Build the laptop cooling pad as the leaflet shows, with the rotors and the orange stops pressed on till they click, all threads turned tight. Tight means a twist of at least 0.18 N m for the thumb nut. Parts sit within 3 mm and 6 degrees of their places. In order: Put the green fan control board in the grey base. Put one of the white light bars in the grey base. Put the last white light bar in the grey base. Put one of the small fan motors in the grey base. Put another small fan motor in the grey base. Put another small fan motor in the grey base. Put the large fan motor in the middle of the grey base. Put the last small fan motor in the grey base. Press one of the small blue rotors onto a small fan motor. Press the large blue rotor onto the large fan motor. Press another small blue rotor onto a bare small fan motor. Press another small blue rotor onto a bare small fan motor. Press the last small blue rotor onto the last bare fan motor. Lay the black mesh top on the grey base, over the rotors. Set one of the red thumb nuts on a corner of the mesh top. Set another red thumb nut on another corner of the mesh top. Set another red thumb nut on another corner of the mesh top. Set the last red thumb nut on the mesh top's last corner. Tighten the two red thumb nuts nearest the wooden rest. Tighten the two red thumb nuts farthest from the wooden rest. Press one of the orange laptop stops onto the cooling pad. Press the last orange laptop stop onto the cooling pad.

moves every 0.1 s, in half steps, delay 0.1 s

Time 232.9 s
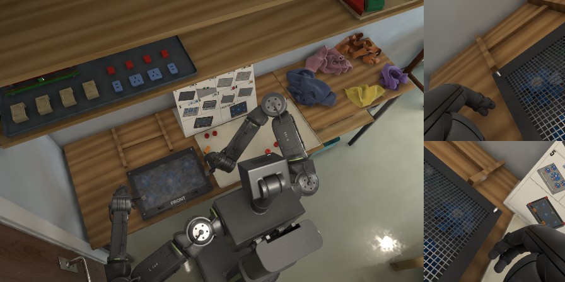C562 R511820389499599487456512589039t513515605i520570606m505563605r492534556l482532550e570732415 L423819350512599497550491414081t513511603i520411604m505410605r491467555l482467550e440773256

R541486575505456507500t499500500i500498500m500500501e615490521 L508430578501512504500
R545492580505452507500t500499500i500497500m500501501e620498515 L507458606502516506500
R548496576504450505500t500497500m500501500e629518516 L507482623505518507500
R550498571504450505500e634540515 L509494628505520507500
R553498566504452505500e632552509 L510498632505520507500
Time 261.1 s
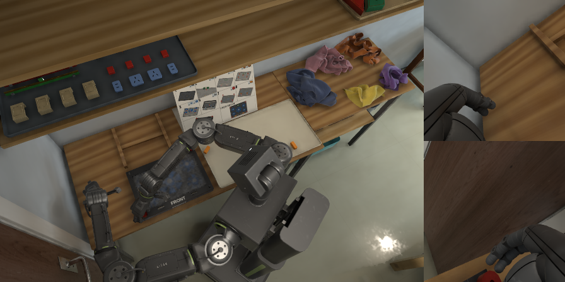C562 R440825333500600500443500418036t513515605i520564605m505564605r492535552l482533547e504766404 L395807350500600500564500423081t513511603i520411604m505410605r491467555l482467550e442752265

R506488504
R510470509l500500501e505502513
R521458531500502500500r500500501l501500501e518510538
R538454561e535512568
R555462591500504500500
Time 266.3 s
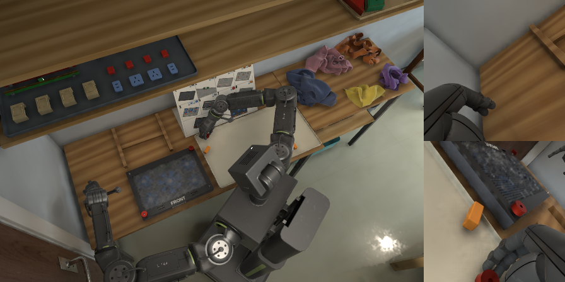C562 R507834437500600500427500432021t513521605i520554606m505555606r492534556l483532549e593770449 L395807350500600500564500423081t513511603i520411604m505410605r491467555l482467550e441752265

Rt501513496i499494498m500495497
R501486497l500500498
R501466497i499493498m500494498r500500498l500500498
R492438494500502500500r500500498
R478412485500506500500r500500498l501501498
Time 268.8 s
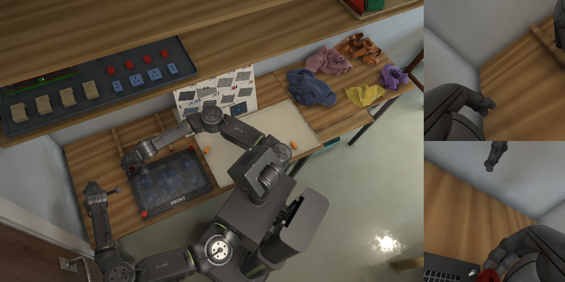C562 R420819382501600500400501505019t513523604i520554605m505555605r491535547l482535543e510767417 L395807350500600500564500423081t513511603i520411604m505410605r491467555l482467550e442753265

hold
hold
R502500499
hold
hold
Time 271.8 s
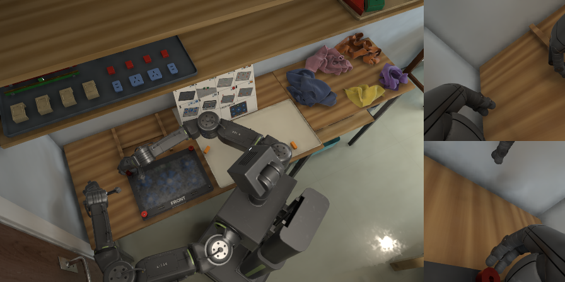C562 R418824381500600500400500508033t512517604i520562605m505563606r491534553l482533549e508769413 L395807350500600500564500423081t513511603i520411604m505410605r491467555l482467550e442752265

R577454543500478500500r500500502
R603466557500470500500
R614480566499464498500e596484604
R620490566499462498500
R621494568499462498500
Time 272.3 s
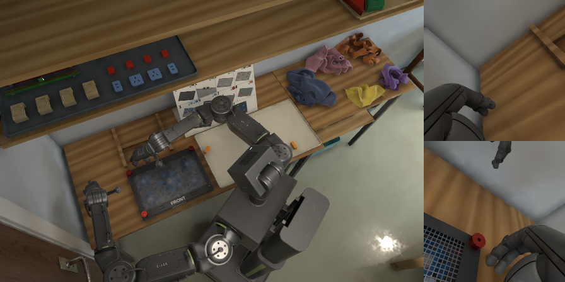C562 R435817391499600501401499489033t512517604i520562605m505563606r492534555l482532550e521765430 L395807350500600500564500423081t513511603i520411604m505410605r491467555l482467550e442752265

R620494566499464498500
R621494568499464496500
R623496567499464496500e619496556
R623496567499462496500
R623496567499462498500
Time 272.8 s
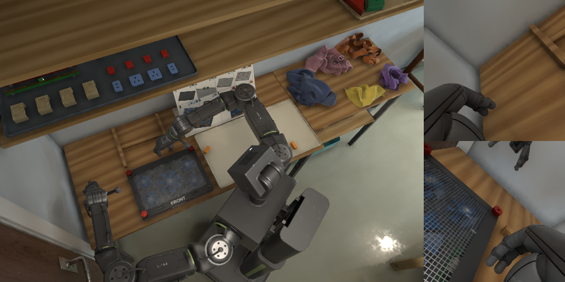C562 R460816405499600500407499463033t512517604i520562605m505563606r492534555l482532550e546764446 L395807350500600500564500423081t513511603i520411604m505410605r491467555l482467550e442753265

R620496566499462498500
R620496566499464498500
R619496567499464498500
R621496568499462498500
R621496568499462498500m501500500
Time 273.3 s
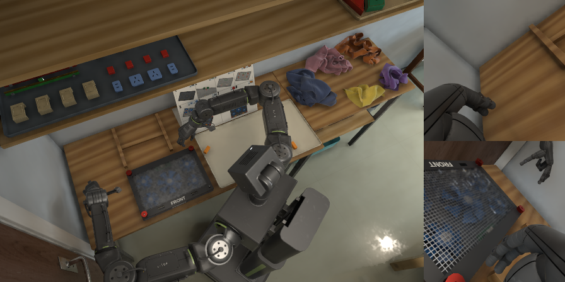C562 R486815419499600500420499440033t512517604i520562605m505563606r492534555l482532550e573765452 L395807350500600500564500423081t513511603i520411604m505410605r491467555l482467550e442752265

R621496568499462498500e598496489
R620496566499462496500
R618496565499464498500
R613496562499464498500
R597496553501470497500
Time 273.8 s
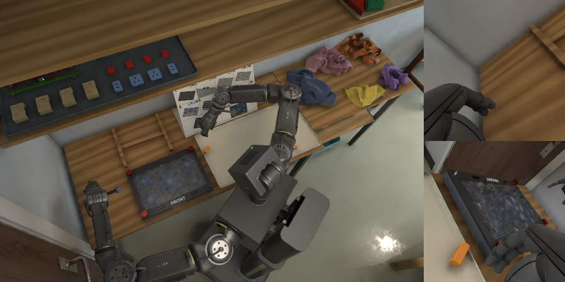C562 R511814433499600500439499421033t512517604i520562605m506563606r492534555l482532550e595765449 L396807350500600500564500423081t513511603i520411604m505410605r491467555l482467550e442752265

R573496540501476497500
R545498525
hold
R509500501499498498500
R504500499
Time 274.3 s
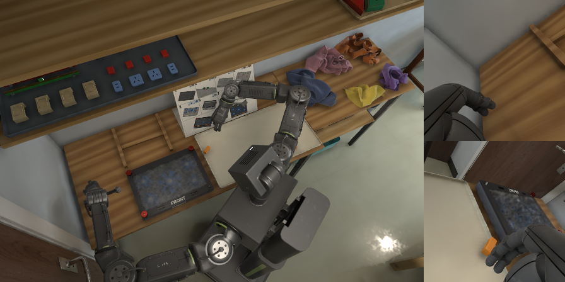C562 R523814439499600500450500413033t512517604i520562605m506563606r492534555l482532550e604764446 L396807350500600500564500423081t513511603i520411604m505410605r491467555l482467550e442752265

hold
hold
B498499496
B491496484
B480492467
B471489451
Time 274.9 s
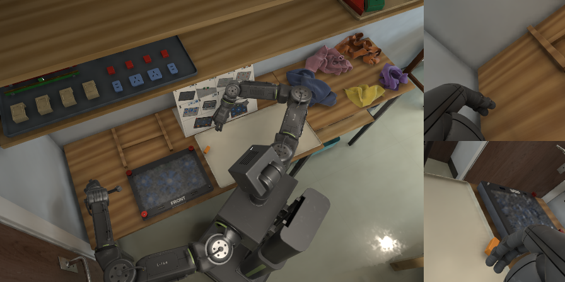C562 R526814440500600500448500414033t512517604i520562605m506563606r492534555l482532550e608764445 L397808353501600500563499422081t513511603i520411604m505410605r491467555l482467550e442752267

B464487440
B461485435
B461485435
B464487439
B470489449
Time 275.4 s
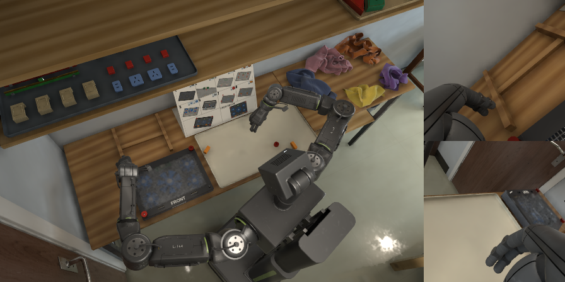C562 R572814438500600500431500427033t512517604i520562605m506563606r492534555l482532550e652764425 L427807381500600500545500411081t513511603i520411604m505410605r491467555l482467550e452752287

B479492464
B490496482
hold
hold
hold
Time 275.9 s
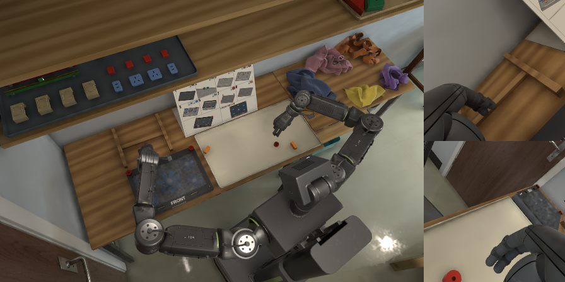C562 R594814433500600500424500436033t512517604i520562605m506563606r492534555l482532550e672764412 L444807393500600500534500406081t513511603i520411604m505410605r491467555l482467550e458752297

hold
hold
hold
hold
hold
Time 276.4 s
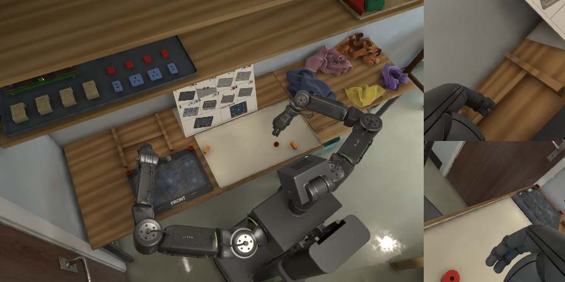C562 R594814433500600500424500435033t512517604i520562605m506563606r492534555l482532550e673764411 L444807392500600500534500406081t513511603i520411604m505410605r491467555l482467550e458752296

hold
R504518499t500499500i500501500m500501500
R504538499
R504554499500502500500
R502556499
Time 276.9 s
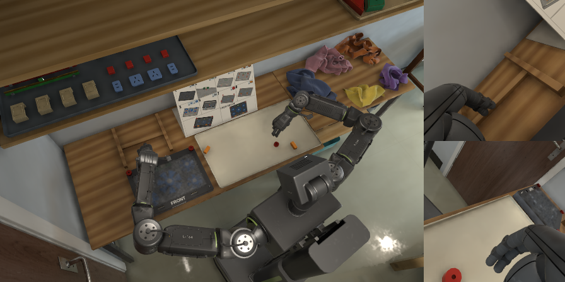C562 R594816433500600500424500435034t512516604i520562605m506563606r492534555l482532550e672765412 L444807392500600500534500406081t513511603i520411604m505410605r491467555l482467550e458752296

R501540497
R501520497
hold
hold
hold
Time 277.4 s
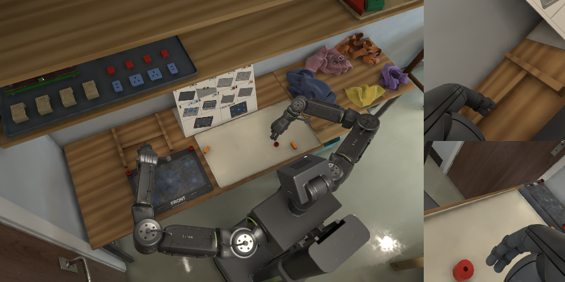C562 R594824433500600500423500436034t512516604i520563605m506563606r492534555l482532550e672766412 L444807392500600500534500406081t513511603i520411604m505410605r491467555l482467550e458752296

R502502493500494500500
R502506489500488500500
R502512480500478500500
R502516474500472500500
R502524470500468500500
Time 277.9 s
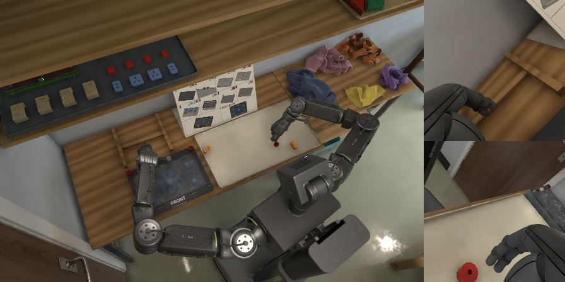C562 R594825431500600500429500430034t512516604i520563605m506563606r492534555l482532550e671767412 L444807392500600500534500406081t513511603i520411604m505410605r491467555l482467550e458752296

R502530470500468500500
R503538478500478500500
R502540487500488500500
R502530495
hold
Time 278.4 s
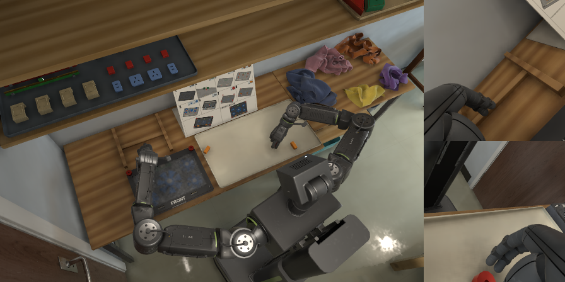C562 R595833427500600500442500419034t512516604i520563605m506563606r492534555l482532550e669769414 L444807392500600500534500406081t513511603i520411604m505410605r491467555l482467550e458752296

hold
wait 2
Rt500505500i500495500m500494500
hold
Ri500495500m500494500
Rt500503500i500495500m500494499
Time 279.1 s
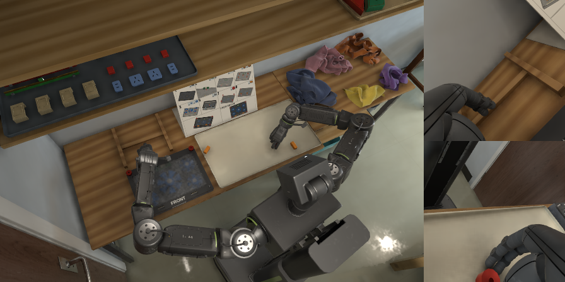C562 R595834427500600500442500419027t512519604i520559605m506559606r492534555l482532550e669769414 L444807392500600500534500406081t513511603i520411604m505410605r491467555l482467550e458752296

Rt500503500i500495500m500494500
R499500498t500501500i500495500m500497500
Rt500499500i500495500m499500500
Rt500502500i500499500m499498499
Rt501507498i500498499m500496498
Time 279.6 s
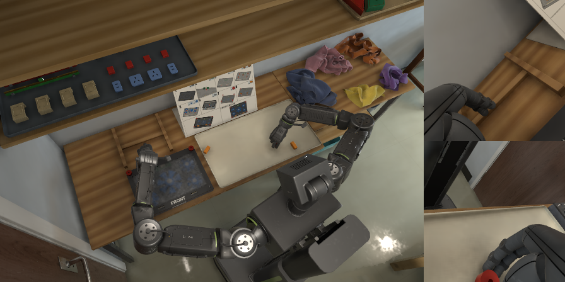C562 R595834427500600500442500419021t512520605i520553606m506555606r492534555l482532550e669769414 L444807392500600500534500406081t513511603i520411604m505410605r491467555l482467550e458752296

Rt501511498i500498499m500494498r500500498l500500498
R501486497
R501466497i499497499r500500497l501500498
R493438492l501501498
R477414483500502500500i499496499m500494498r500500498
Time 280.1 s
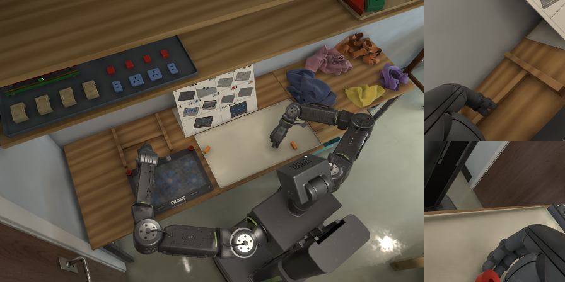C562 R595832427500600500442500419019t513522604i520552605m505554605r492533553l482532548e669769414 L444807393500600500534500406081t513511603i520411604m505410605r491467555l482467550e458752296

R454414465500506500500r500500498l500500498
R425436444500508500500t501510498r500500498l500500498e469486526
R403464428500510500500t501512497i499495498m499493497r500500498e451494536
R391484419500512500500r500501498l500501498
R388494416498514501500
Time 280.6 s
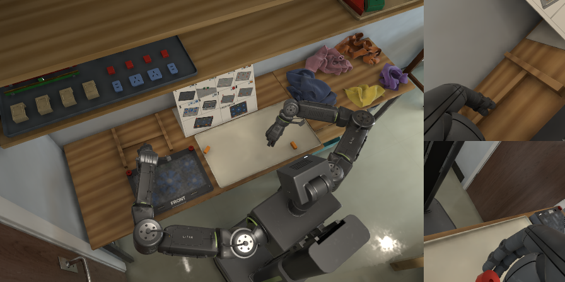C562 R583818419500600501439501421018t513522604i520552605m505554605r492533550l482533545e666766417 L444807392500600500534500406081t513511603i520411604m505410605r491467555l482467550e458752296

R387498414499514503500m500493498
R387498414499514503500
R385498413499514503500i500496499r500501499l500501499
R385500413499512503500e377504537
R385500413499512503500e368498529
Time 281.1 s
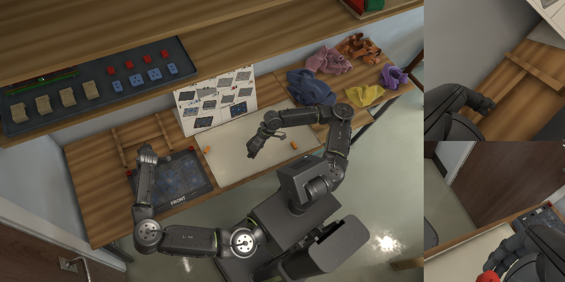C562 R559817402501600500431501428018t513522604i520552605m505553606r492535548l482534543e646768427 L444807392500600500534500406081t513511603i520411604m505410605r491467555l482467550e458752296

R387500414499512503500e365498520
R387500414499514503500r499501499e364500510
R387500414501514504500e362500499
R386498415501514504500e356496487
R387500414501514502500e359496477
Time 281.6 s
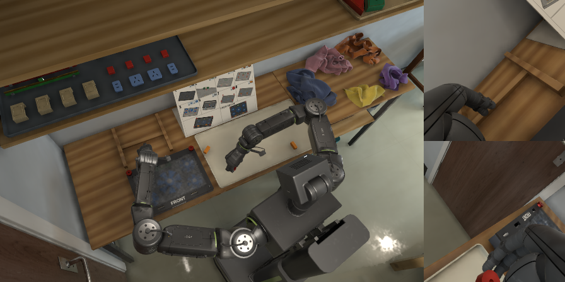C562 R535817384501600500425501434018t513522604i520552605m505553606r491536547l482535543e618767431 L444807392500600500534500406081t513511603i520411604m505410605r491467555l482467550e458752296

R390504416499512503500
R404514425499512503500
R428526445
R457530466501506504500
R481522483
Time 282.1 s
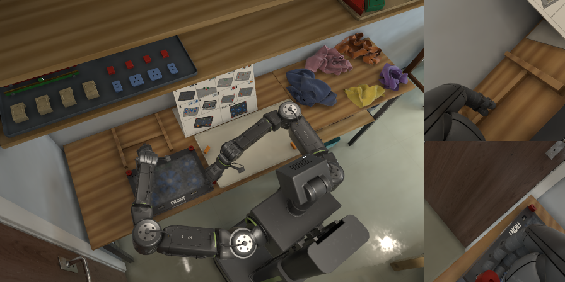C562 R513819368501600500419501441018t513522604i520552605m505554606r491536547l482535543e591768426 L443807392500600500534500406081t513511603i520411604m505410605r491467555l482467550e458752296

hold
hold
hold
hold
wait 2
R503500501
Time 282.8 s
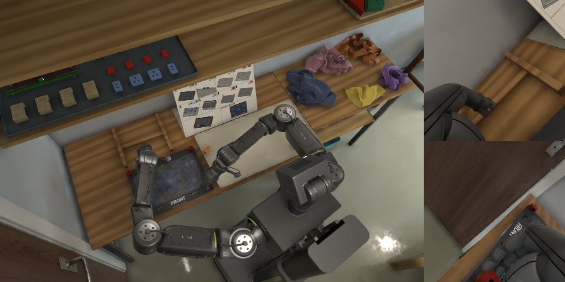C562 R510822366500600500419500442018t513522604i520552605m505554606r491536547l482535543e588770424 L444807392500600500534500406081t513511603i520411604m505410605r491467555l482467550e458752296

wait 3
R504500499501500502500
R503504497501500504500
R503506497
R504506499
R502506499
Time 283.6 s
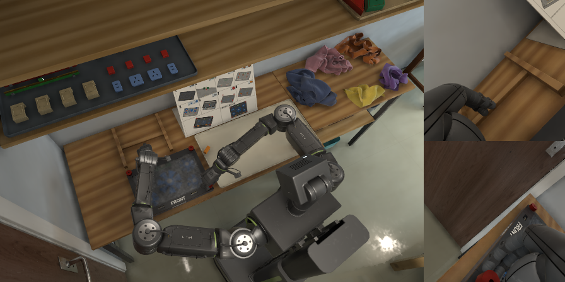C562 R510823366499600501419500442018t513522604i520552605m505554606r491536547l482535543e589771424 L444807392500600500534500406081t513511603i520411604m505410605r491467555l482467550e458752296

R502508499
R502510499
R502508499
hold
R504502499
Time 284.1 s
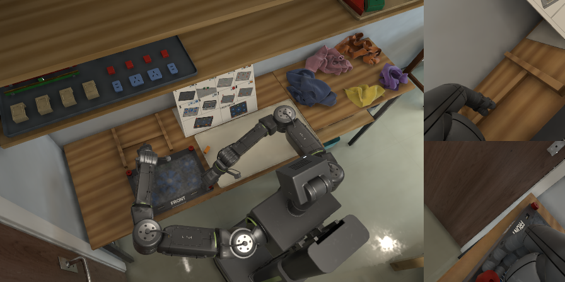C562 R510825366499600501419499442018t513522604i520552605m505554606r491536547l482535543e589772424 L444807392500600500534500406081t513511603i520411604m505410605r491467555l482467550e458752296

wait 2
Rt500509498i499497499m500494497
Rt500503499i500499499m500498499
Rt500499500i500501500m500501500
Rt500499500i500501500m500501500
Rt500498500i500502500m500502500
Rt500498500i500503500m500502500
Rt500495500i500507500m500507500r500499501l500500501
Rt500495500i500508500m500507499
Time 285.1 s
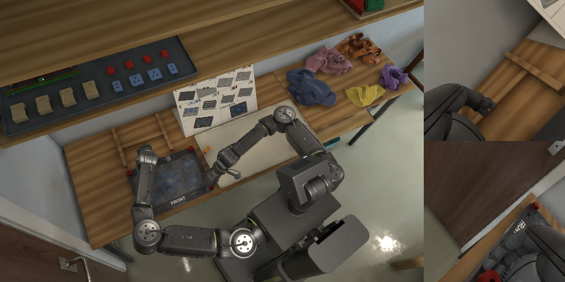C562 R510825366499600501419499442024t512520604i520556605m505557606r491536547l482535543e589772424 L444807392500600500534500406081t513511603i520411604m505410605r491467555l482467550e458752296

Rr500499505l500499503
Rm500502500r500499504l501498505
R503496501
R506482504500498500500r501499503l500500503 L508500499500492500500
R512464515500494500500l500500501 L515502501500484500500
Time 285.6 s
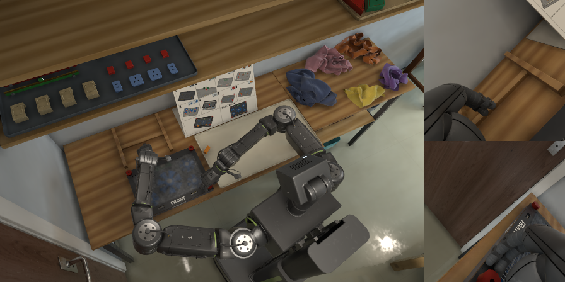C562 R510825366499600501419499442035t512515604i520563605m505564605r491534552l482533548e589772424 L444807392500600500535500406081t513511603i520411604m505410605r491467555l482467550e458752296

R527454539500484500500r500500502l500500501 L524504502500472500500
R542454566500474500500r500500502l501500502 L529506503500462500500
R556466588499466498500l500500501 L533506503501456502500
R563476601499460498500r500500501l500500501 L535506503501452502500
R567486606499456498500e574508519 L535508503501452502500
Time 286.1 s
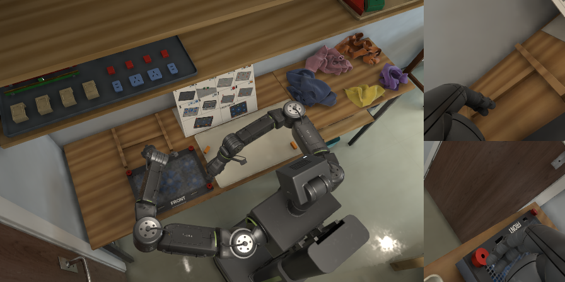C562 R517817378499600501428500430036t512515604i520563605m505564606r492533555l482533550e598769428 L448809393500600500556500417081t513511603i520411604m505410605r491467555l482467550e458752298

R569490607499456498500e569508514 L535508505500452500500e504490543
R569492607499456498500e558508509 L535508505500452500500e506490549
R569492607499456498500e547504507 L535508505500452500500e508492552
R567494606499456498500e538484506 L535508503500452500500e511490556
R563494603499458498500e527464505 L535508503500452500500e517474560
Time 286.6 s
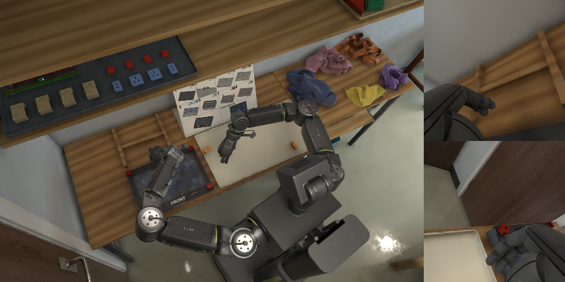C562 R531815401499600500454499411036t512515604i520563605m505564606r492534555l482533550e613770431 L456811394500600500581500442081t513511603i520411604m505410605r491467555l482467550e459750306

R553494585499466498500e516456503 L535508503500452500500e523462566
R542494566501474497500e507462502 L535508503498452501500e529456570
R527496539501484497500e500476500 L534506501498452501500e533458571
L532506501498454501500e534462567
L528504501501460502500e531472557
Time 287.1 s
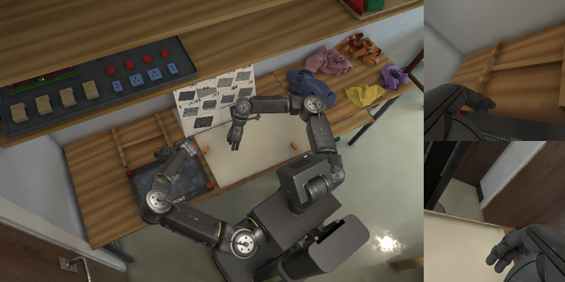C562 R541814416500600499474499404036t512515604i520563605m505564606r492534555l482533550e617763431 L463813394500600500597500474081t513511603i520411604m505410605r491467555l482467550e464743318

L522504501501470502500e526478544
R501498497 L513502500500482500500
L506500500
hold
hold
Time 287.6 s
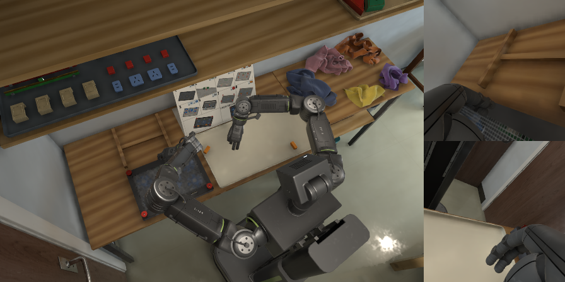C562 R541814416500600500474500403036t512515604i520563605m505564606r492534555l482533550e617763431 L466814395500600500600500491081t513511603i520411604m505410605r491467555l482467550e469738326

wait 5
B503502503
B512510510
R497500497 B524520521
B534529530
R489502498 B540534536
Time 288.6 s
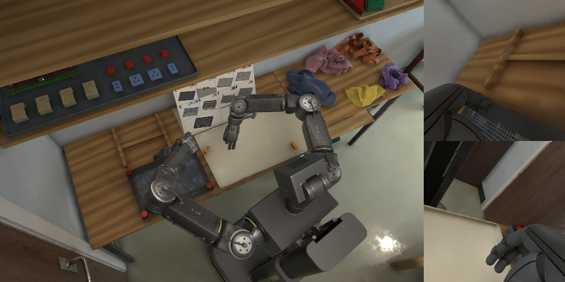C562 R533814416499600500477499403036t512515604i520563605m505564606r492534555l482533550e607763434 L459813393499600500600501494081t513511603i520411604m505410605r491467555l482467550e462738325

B542536538
B539533535
B532527529
B522518520
hold
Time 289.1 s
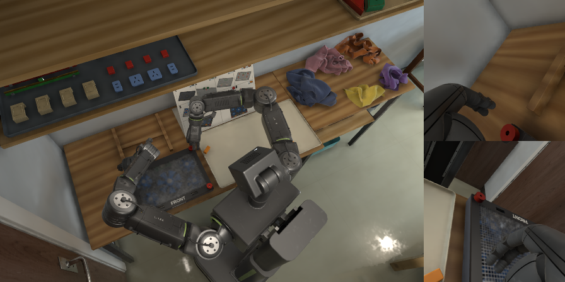C562 R492814414501600500490500401036t512515604i520563605m505564606r492534555l482533550e565762442 L421814382500600500600500507081t513511603i520411604m505410605r491467555l482467550e435738314

hold
hold
hold
hold
hold
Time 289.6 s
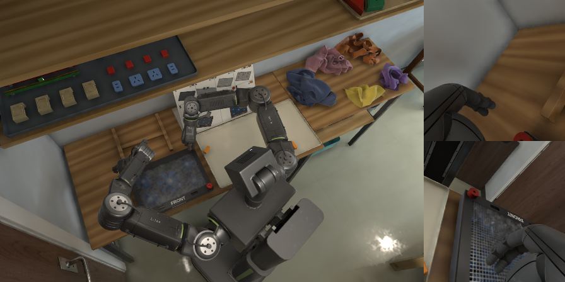C562 R489814413500600500491500400036t512515604i520563605m505564606r492534555l482533550e561763442 L419813380500600500600500508081t513511603i520411604m505410605r491467555l482467550e432738313

hold
hold
R503510501t500497500i500503500m500503499 L503508501t500492502i500503501m500503500
R501524502e495502498 L499522504t500486502i500508501m500508500e505504520
R501540504m500502500e493502498 L498540507t500484501i500512501m500512500e509504531
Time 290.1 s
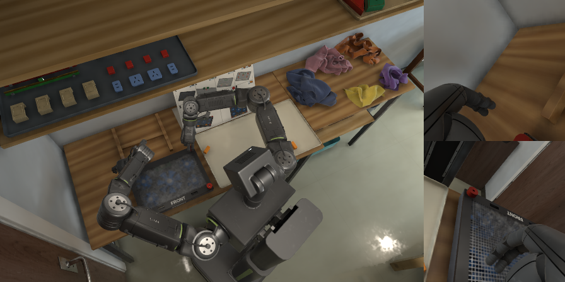C562 R488814414500600500491500400037t512514604i520563605m505564605r492534555l482533550e560763442 L418814380500600500600500508081t513509603i520412605m505411605r491467555l482467550e432738313

R501548504e493506498 L498548507t500488500m500512500e507510533
R503546501501500502500 L499548504t500490499i500505498m500512500
R502538499 L500540500t500495500i500506499m500511500
R502524499 L501524497t500496500i500509500m500505500
Li500505500m500504500
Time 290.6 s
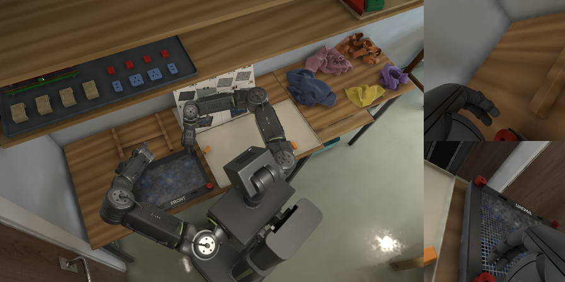C562 R488823414500600500491500400041t512512604i520566605m505566605r492534555l482533550e559765442 L418823382500600500600500508049t513490604i520426605m505430605r491467555l482467550e433741318

Li500504500
R501500497 Lt500491499i500503500m500505499r500500499l500500499
Lt500499500i500502500m500501500r500499500l500501500
Ll500501500
Rt501506500i500495500m500494500 Lt500498501i500505500m500504501r500500501
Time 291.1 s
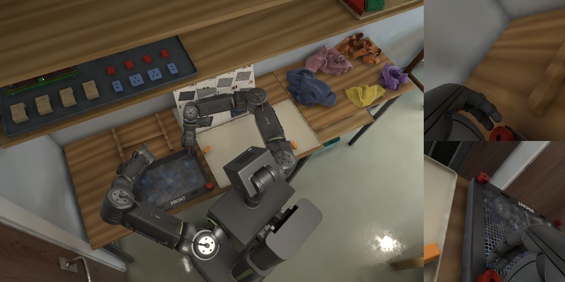C562 R488825414500600500491500400041t512512604i520566605m505566605r492534555l482533550e559765442 L418825381500600500600500508037t513484604i520434606m505435605r491466555l482467550e433742318

R499498498500502500500t501512500i500489500m500489500 L500498500t500491500i500511500m500511500
R497496499500510500500t501506499i500498500m500498499 L500498500500508500500t500495499i500503499m500503499l500499500
R497498499500520500500t501519495i499492498m500492497r500501498l500500498 L500500500500518500500t501481495i499509498m500509497r500500498l500499499
R499498498502546499500t500501500i500497500m500496500r500501500l501500500 L500500500500542500500t500497500i500504500m500504500r500500499l500499500
R501500497502578499500t499495501m500497501r500500501e555484511 L501500497500572500500t500504501i500503501m500503501r500500501e479512440
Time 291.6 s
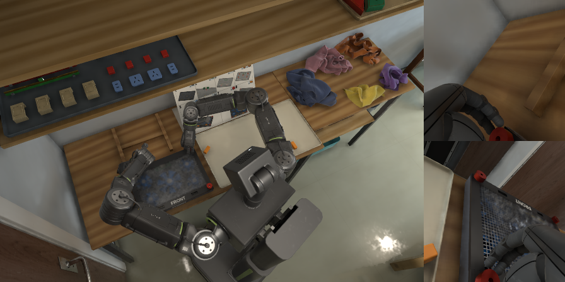C562 R488825414500600500486500401023t513523603i520559605m505559604r492534555l482533550e560765442 L417825382500600500600500504022t513477604i520442605m505442604r492466555l482467550e433742318

R501498497500606500500t500500501i500501501m500501501l500500501 L501500497500596500500t500494499i500501500m500502499r500500501e468540409
R501498497498622501500t502518495i499494498m500493497r500500499l500500499 L503500497500608500500t502477492i499508497m500509496r500499498l501500498e465564387
R502498499499624503500t504533486i498486495m499485493r500500497l500500498 L501498497503610501500t504466484i498515494m499515493r500500497e474562388
R501496497499618503500t505535481i498482493m499483491 L499496496503604501500t503471486i498514495
R502496495499612503500t505532484i497483494m499485493r500500498l501500498e525472500 L497496497503600501500t502471487i498515495m499516493r500500498l500500498e493534432
